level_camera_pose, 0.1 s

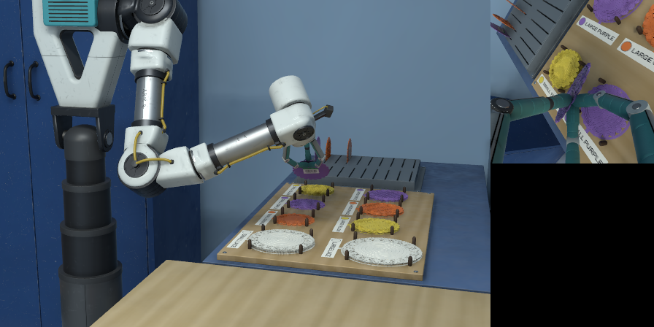R 159 392 1761, 22 66 72, -8 74 -66, 0, tips 0 -7 199, 4 3 199, -4 3 199. Base. Camera 1300, 0 22 98, 100 0 0
R540598690522566572492574434000t500500500i500500500m500500500 B500500500

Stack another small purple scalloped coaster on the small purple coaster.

R536610684521566572482575436013t500516494i485487492m515487492
